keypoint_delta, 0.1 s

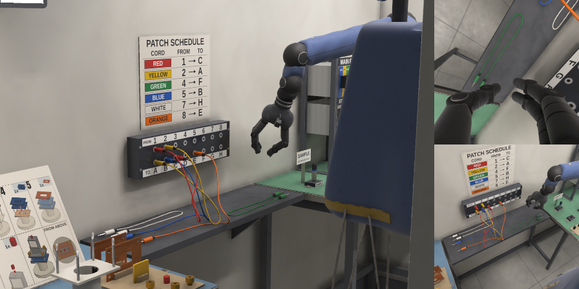R 171 457 2387, -30 91 29, -94 -34 8, 21, tips 0 -23 177, 15 21 178, -15 21 178. Base. Camera 1481, 0 18 98, 100 0 0

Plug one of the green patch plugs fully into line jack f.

R531522532509503492518508502t500500500i500500500m500500500 B500500500
